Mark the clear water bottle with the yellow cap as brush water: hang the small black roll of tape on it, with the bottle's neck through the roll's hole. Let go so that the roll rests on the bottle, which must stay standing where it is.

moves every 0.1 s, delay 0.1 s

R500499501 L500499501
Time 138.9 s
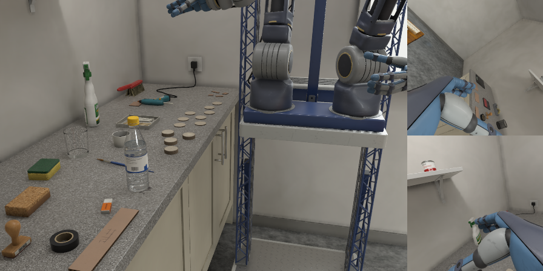C521 R474516550410540482477492597081t513490603i518589604m503590605r489590602e563473598 L586541453402487514518465592080t513510603i518411604m503411605r489410602e627474516

hold
Ri501500500r500491501
Rm501500500r500464495
Ri502500500m502500500r502447473
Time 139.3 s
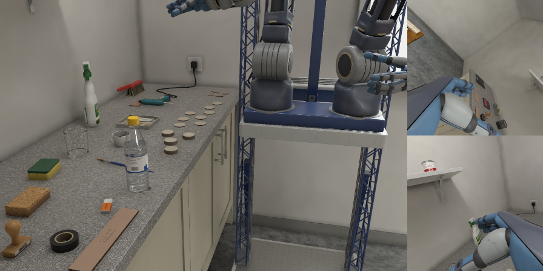C521 R474516550410540482477492597081t513490603i518589604m503590605r489584603e563473598 L586541453402487514518465592080t513510603i518411604m503411605r489410602e627474516

Rr502457456
Rr502481464
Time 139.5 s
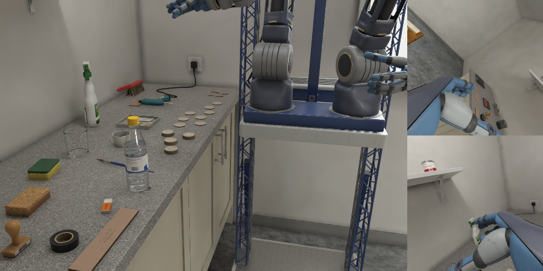C521 R474516550410540482477492597081t513490603i519589604m505590605r490543587e563473598 L586541453402487514518465592080t513510603i518411604m503411605r489410602e627474516

Rr501496482
Rr500499494
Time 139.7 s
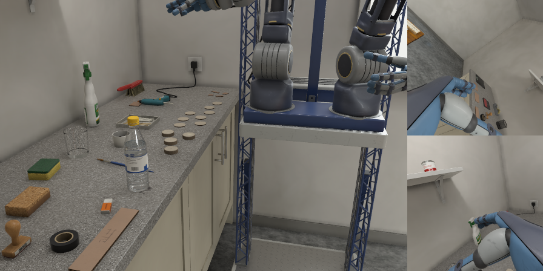C521 R474516550410540482477492597081t513490603i520589604m505590605r491533561e563473598 L586541453402487514518465592080t513510603i518411604m503411605r489410602e627474516

Rt500501500i500498501m500499500r500500495
R498504495500499499500t500504501i500497501m500498500r500501496
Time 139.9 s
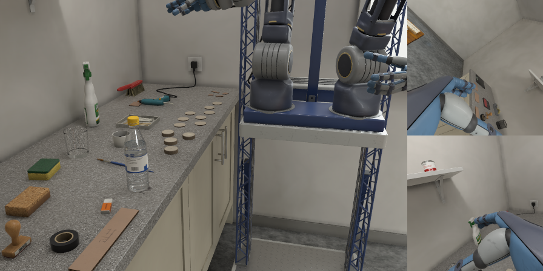C521 R474516550410540482477492597081t513489603i520589604m505590605r492533559e563473598 L586541453402487514518465592080t513510603i518411604m503411605r489410602e627474516

R494510484500497499500t500510503i500495502m500494501r500500497
R489515474501495498500t500501500i501500500m500499500r500500499
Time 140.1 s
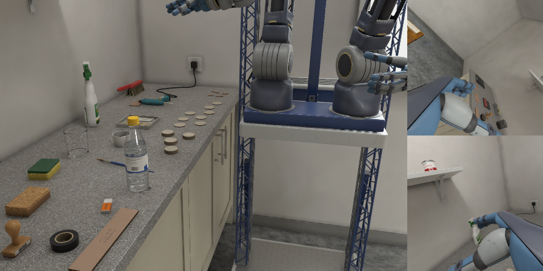C521 R474518548411541481475492597081t513492604i520587605m505588605r492534556e561471594 L586541453402487514518465592080t513510603i518411604m503411605r489410602e627474516

R486519467502494496500t500498500i500501500
R485522462502493496500
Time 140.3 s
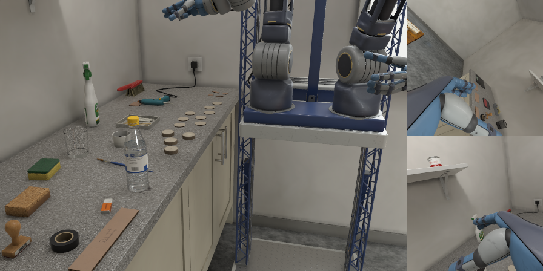C521 R471521541413543478471491595078t513495605i520585606m505586606r492533555e558469585 L586541453402487514518465592080t513510603i518411604m503411605r489410602e627474516

R484525460502492496500
R483526460502492496500t500499500
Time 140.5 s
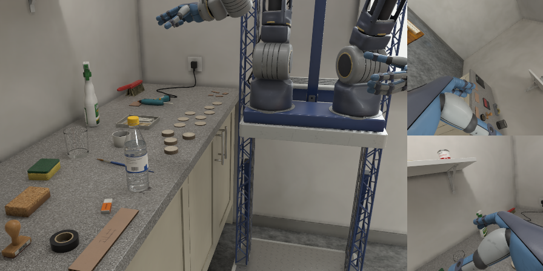C521 R467527532415546474466490593081t513492604i520587605m505587605r492533555e553467575 L586541453402487514518465592080t513510603i518411604m503411605r489410602e627474516

R483527460502492496500
R483527461502492496500
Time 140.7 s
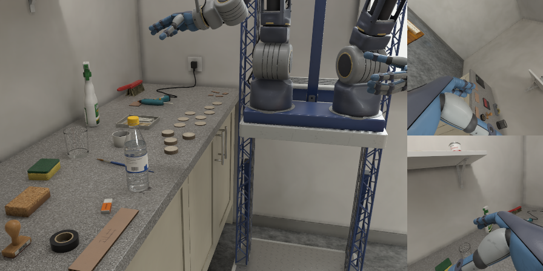C521 R464533522418549470460490591081t513491604i520587605m505588605r492533555e549467564 L586541453402487514518465592080t513510603i518411604m503411605r489410602e627474516

R483528462501492496500
R483529463501492496500
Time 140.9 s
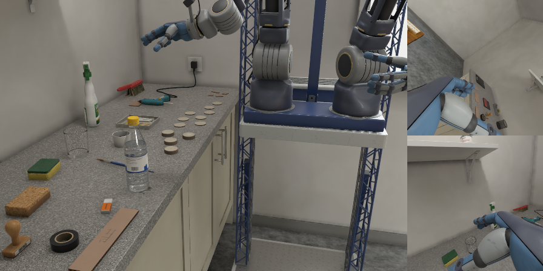C521 R460540513422552466454490588081t513491604i520587605m505588605r492533555e546468553 L586541453402487514518465592080t513510603i518411604m503411605r489410602e627474516

R484530463502492495500
R484531464502492496500
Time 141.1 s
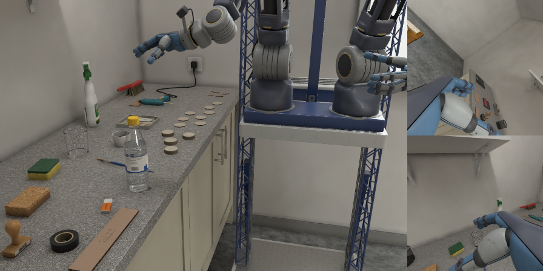C521 R456547504426555462449491585081t513491604i520587605m505588605r492533555e542470543 L586541453402487514518465592080t513510603i518411604m503411605r489410602e627474516

R484532465502492496500
R483532465502492496500
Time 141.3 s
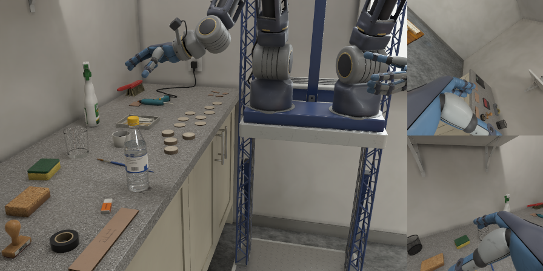C521 R452554496430558458444491582081t513491604i520587605m505588605r492533555e538474534 L586541453402487514518465592080t513510603i518411604m503411605r489410602e627474516

R483533466502492496500
R483535467502492496500
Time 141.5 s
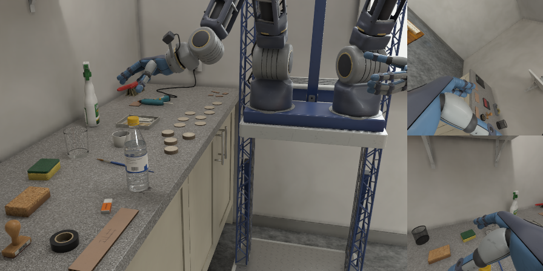C521 R448562488435561456439491578081t513491604i520587605m505588605r492533555e534479526 L586541453402487514518465592080t513510603i518411604m503411605r489410602e627474516

R483536468502492496500
R483536470502493496500
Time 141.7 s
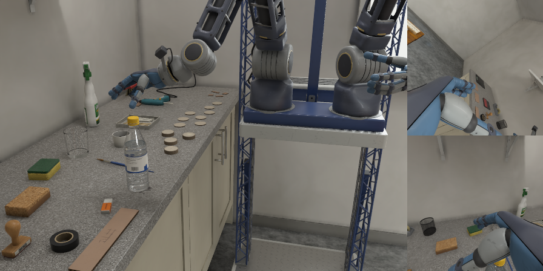C521 R445570480439564453434492574081t513491604i520587605m505588605r492533555e529484518 L586541453402487514518465592080t513510603i518411604m503411605r489410602e627474516

R484537471501492496500
R484538471501492496500
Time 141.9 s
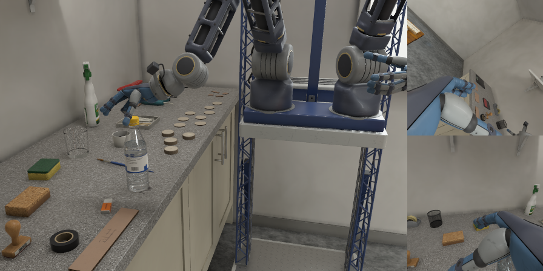C521 R441579473444567451429493571081t513491604i520587605m505588605r492533555e525491512 L586541453402487514518465592080t513510603i518411604m503411605r489410602e627473516

R483539472502492496500
R483540473502492496500
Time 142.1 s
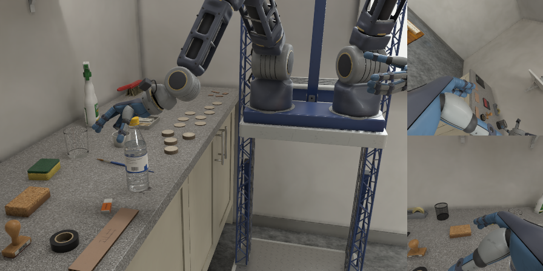C521 R438588466449569448425495566081t513491604i520587605m505588605r492533555e520498507 L586541453402487514518465592080t513510603i518411604m503411605r489410602e627473516

R483540474502492496500
R484538476502493496500
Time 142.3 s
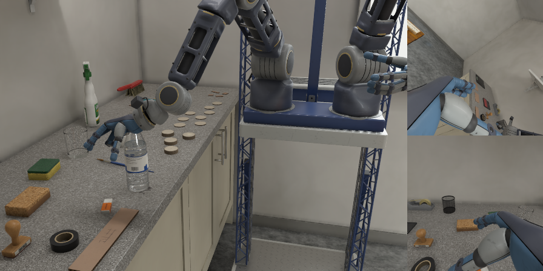C521 R434597460455572447421496561081t513491604i520587605m505588605r492533555e515506502 L586541453402487514518465592080t513510603i518411604m503411605r489410602e627473516

R485536478502493496500
R487530481501493496500
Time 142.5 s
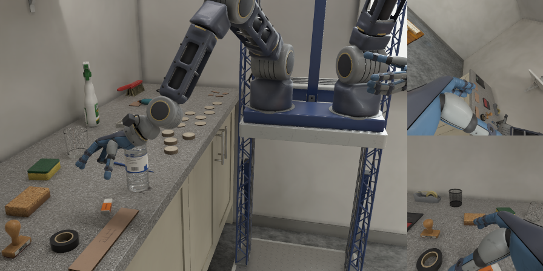C521 R430606454460574446418498557081t513491604i520587605m505588605r492533555e511514499 L586541453402487514518465592080t513510603i518411604m503411605r489410602e627473516

R490523485501494497500
R494513490
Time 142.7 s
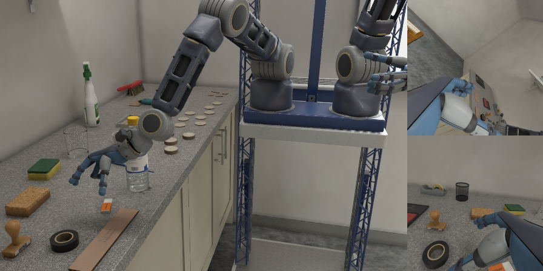C521 R428612450465576444415500553081t513491604i520587605m505588605r492533555e508519498 L586541453402487514518465592080t513510603i518411604m503411605r489410602e627473516

hold
R500500501
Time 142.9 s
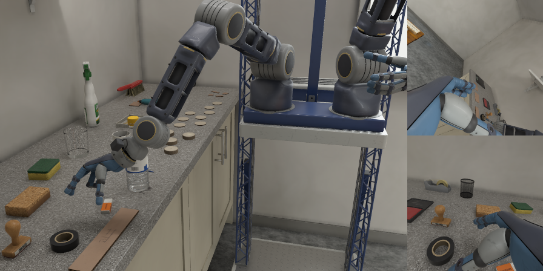C521 R427615448467576444414500551081t513491604i520587605m505588605r492533555e508521497 L586541453402487514518465592080t513510603i518411604m503411605r489410602e627473516

hold
hold
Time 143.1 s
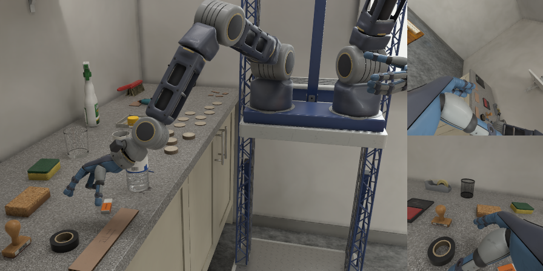C521 R427615448467576444414500551081t513491604i520587605m505588605r492533555e508521497 L586541453402487514518465592080t513510603i518411604m503411605r489410602e627473516

hold
R501498501
R501497502
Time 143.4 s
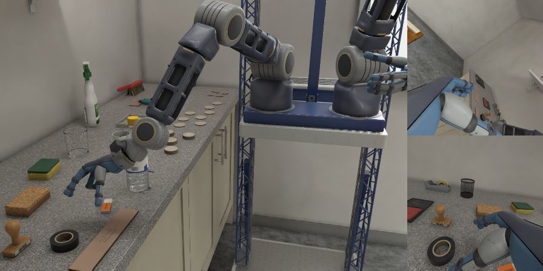C521 R427615448467576444414500551081t513491604i520587605m505588605r492533555e508521497 L586541453402487514518465592080t513510603i518411604m503411605r489410602e627473516

hold
hold
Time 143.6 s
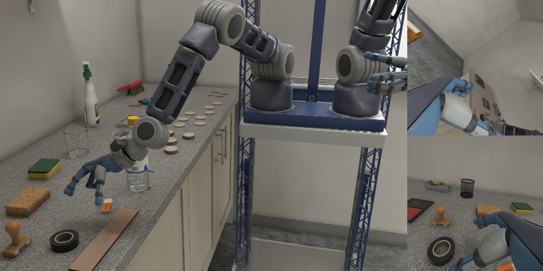C521 R427614449466576444414500551081t513491604i520587605m505588605r492533555e508520497 L586541453402487514518465592080t513510603i518411604m503411605r489410602e627473516

R500500500t500501500m500499500
R497506495t500504501i500499500m500498500
